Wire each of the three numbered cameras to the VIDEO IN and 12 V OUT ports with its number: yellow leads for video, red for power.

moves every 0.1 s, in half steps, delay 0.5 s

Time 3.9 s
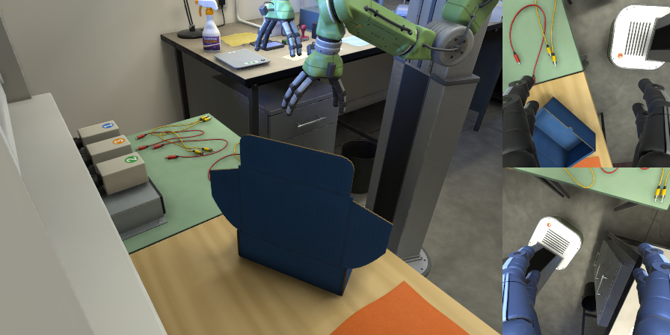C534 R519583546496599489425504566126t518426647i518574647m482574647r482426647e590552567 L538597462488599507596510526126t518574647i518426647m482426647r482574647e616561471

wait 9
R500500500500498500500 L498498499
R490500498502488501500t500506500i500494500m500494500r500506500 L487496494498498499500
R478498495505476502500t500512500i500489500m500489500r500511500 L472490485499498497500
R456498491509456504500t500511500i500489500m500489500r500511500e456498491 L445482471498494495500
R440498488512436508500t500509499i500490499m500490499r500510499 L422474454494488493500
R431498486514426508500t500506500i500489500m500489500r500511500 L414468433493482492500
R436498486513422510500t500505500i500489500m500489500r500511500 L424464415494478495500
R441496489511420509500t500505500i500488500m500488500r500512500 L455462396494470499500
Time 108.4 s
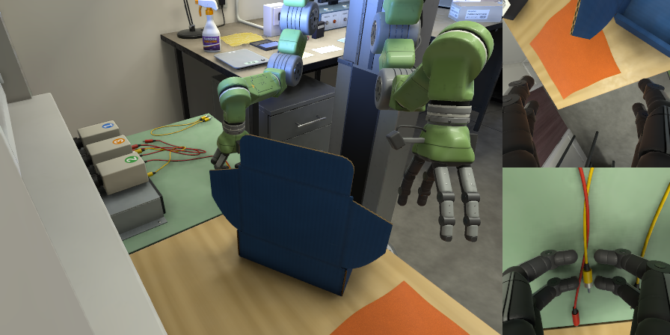C534 R482653465497600504591501542016t519484630i518516630m482517630r482483630e523595529 L572599358496594466496534594126t518574647i518426647m482426647r482574647e583580445

R519500517500464500500
R519500517498464499500
R516500518497466497500
R514500517495470496500
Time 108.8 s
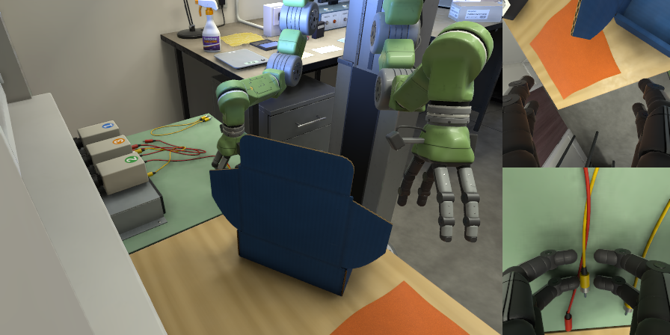C534 R484654466498600504588500548018t519483631i518517631m482516631r482484631e524595531 L572599358496594466496534594126t518574647i518426647m482426647r482574647e583580445

R509500513495478496500
R505500509497488497500
R502500505
R501500503500498500500
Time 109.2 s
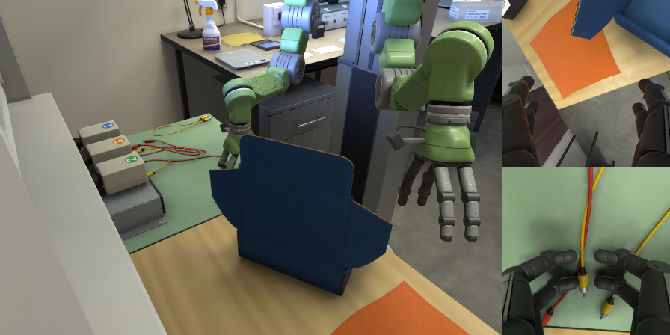C534 R488654469497600503573500569018t519483631i518517631m482517630r482483631e527595536 L572599358496594466496534594126t518574647i518426647m482426647r482574647e583580445

hold
hold
hold
R499500502499506506500
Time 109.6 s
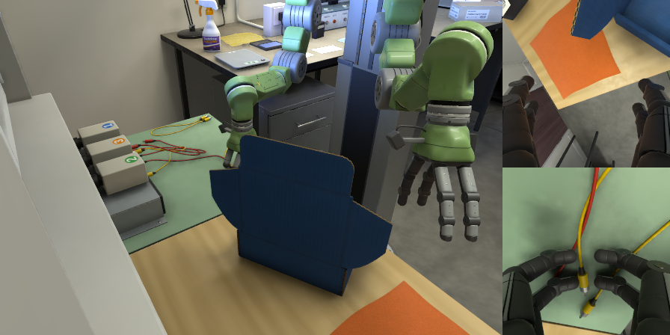C534 R490654471500600500563500578018t519483631i518517631m482517630r482483631e528595538 L572599358496594466496534594126t518574647i518426647m482426647r482574647e583580445

R496502498500512511500
R496504498500510511500
R496502498500508509500
hold
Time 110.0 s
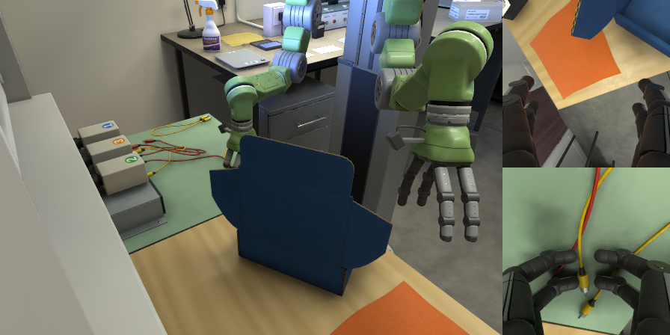C534 R490654471500600500562500578018t519483631i518517631m482517630r482483631e528595538 L572599358496594466496534594126t518574647i518426647m482426647r482574647e583580445

hold
hold
R498502499t500505500i500495500m500495500r500505500
R497504497
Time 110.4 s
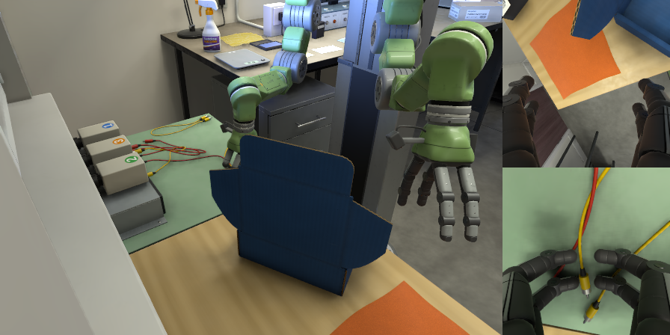C534 R489655471493600500567504574018t519483631i518517631m482517630r482483631e529596539 L572599358496594466496534594126t518574647i518426647m482426647r482574647e583580445

R496504498t500505500i500495500r500505500
Rt500504500i500495500m500496501r500505500
Ri500495500m500501501r500501500
Rt500503500i500494500r500499500
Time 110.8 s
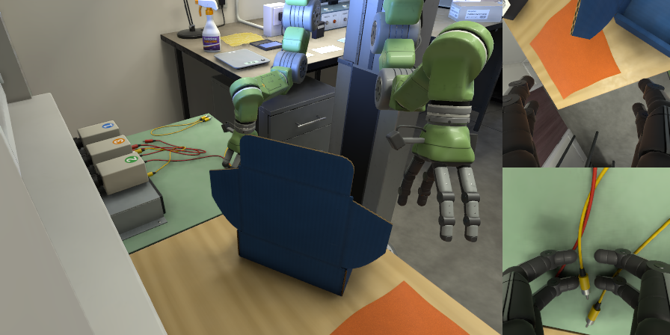C534 R489654471492600501568505573018t519483631i518517631m482517630r482483631e529596538 L572599358496594466496534594126t518574647i518426647m482426647r482574647e583580445

Rt500504499i500494499
Rt500504500i500494500
Rt500502500i500494500
Rt500500499i500496499r500501499
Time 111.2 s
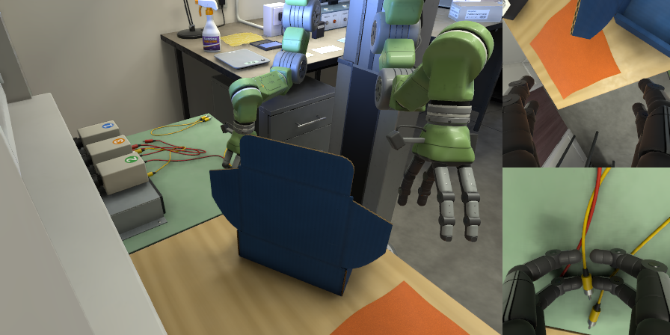C534 R488655470492600500568505573005t519489631i518511631m482514630r482488631e528596538 L572599358496594466496534594126t518574647i518426647m482426647r482574647e583580445

Rt500508494i500488491m500489494r500513493
Rt500515489i500478482m500479487r500523485
R501498503t500520484i500472473m500472479r500528478
R501490503i500472474m500473481r500526480
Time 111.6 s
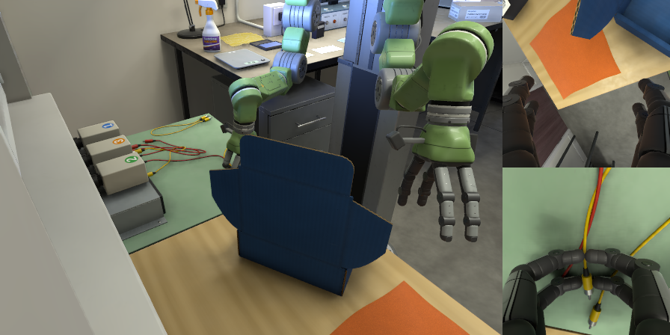C534 R488655470492600500568505573000t519491631i518506632m482515630r482487631e528596538 L572599358496594466496534594126t518574647i518426647m482426647r482574647e583580445

R499478502e500488500 Le500502500
R499468502t499519486
R502462501
R502464501
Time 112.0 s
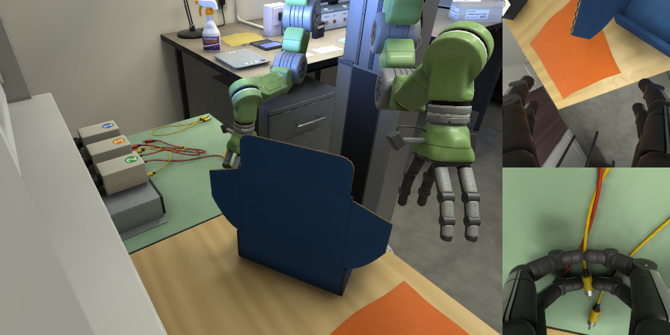C534 R488655470492600501568505573000t519491630i518505631m482513629r482490629e528596538 L572599358496594466496534594126t518574647i518426647m482426647r482574647e583580445

R502476501
R499490502
hold
hold
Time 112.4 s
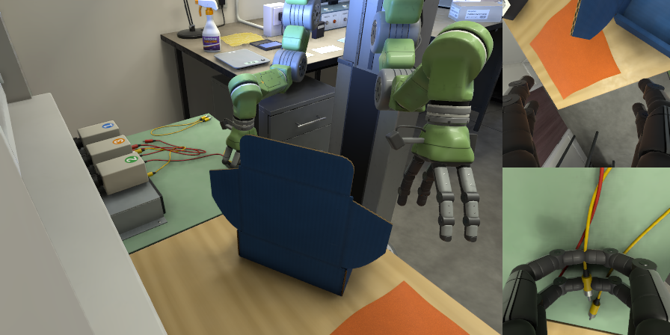C534 R488650470492600501568505573000t519493630i518504631m482512628r482490629e528594538 L572599358496594466496534594126t518574647i518426647m482426647r482574647e583580444

hold
R497498503499510502500
R488496501497522503500
R473494501492542507500
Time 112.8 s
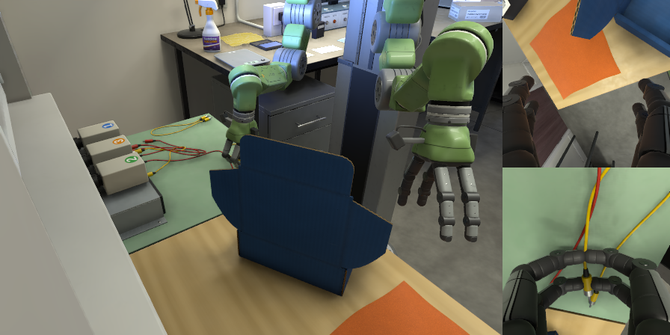C534 R488646470492600501568505573000t519493630i518504631m482512628r482490629e528593537 L572599358496594466496534594126t518574647i518426647m482426647r482574647e583580444

R462490501486560511500
R452486498477574516500
R448484498474580519500
R444486497475584517500
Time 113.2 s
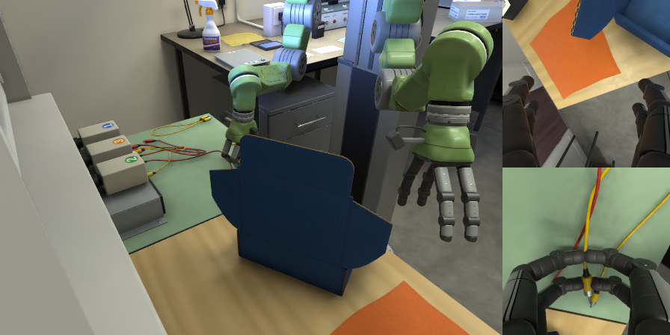C534 R487646470491600501571506570000t519493630i518504631m482512628r482490629e528593537 L572599358496594466496534594126t518574647i518426647m482426647r482574647e583580444

R443488494476586513500
R438492492486586507500
R434498490496586498500
R427506482509586491500
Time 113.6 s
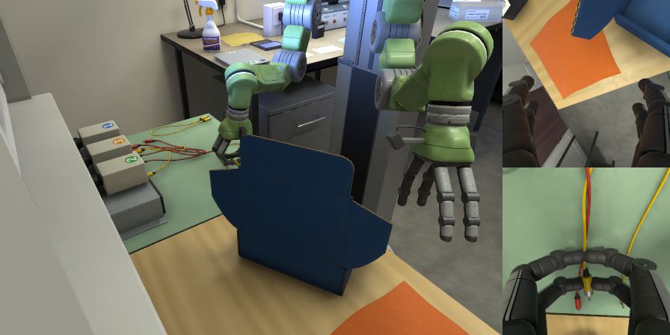C534 R478644469481598495593519530000t519493630i518504631m482512628r482490629e528595538 L572599358496594466496534594126t518574647i518426647m482426647r482574647e583580444

R420514479518584484500
R418516474520576485500
R420518473518568489500
R429518472512552492500
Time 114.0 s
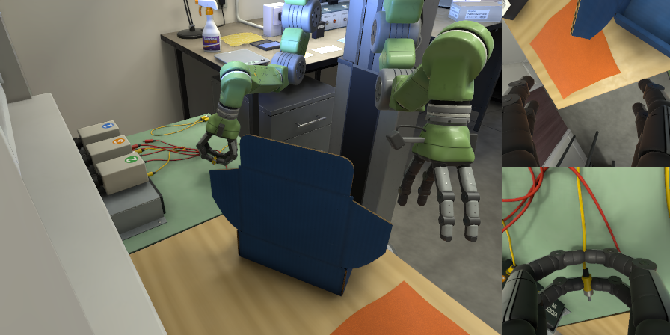C534 R465642468471596498591527468000t518493630i518504631m482512628r482490629e523595531 L572599358496594466496534594126t518574647i518426647m482426647r482574647e583580444

R440516473505530498500t500519485i500472475
R455516478499512502500
R469514481
R483510488497500501500
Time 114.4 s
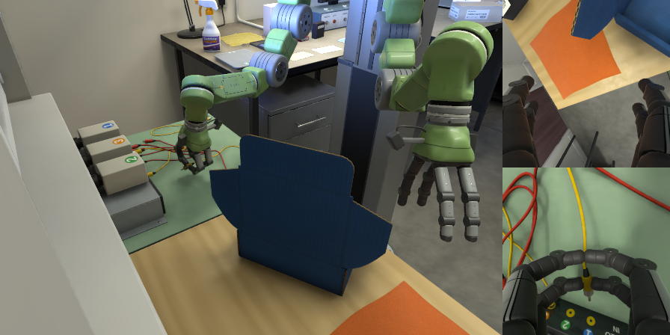C534 R449645464487596523561526425000t518493630i518504631m482512628r482490629e502584507 L572599357496594466496534594126t518574647i518426647m482426647r482574647e583580444

R494502495
hold
hold
Re500502500 Le498498499
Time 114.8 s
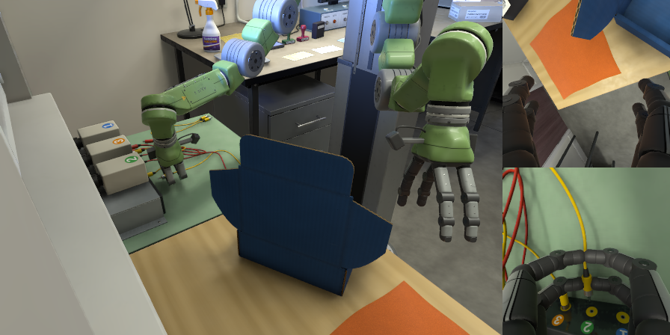C534 R437649459495595530545529416000t518493630i518504631m482512628r482490629e490572496 L572599358496594466496534594126t518574647i518426647m482426647r482574647e583580445

R499498502e500504500 L501500503e498502499
Re500512500 L501508503e499510497
R501496503e502522501 L501518503e499522497
Re504526502 L501526503e499528497
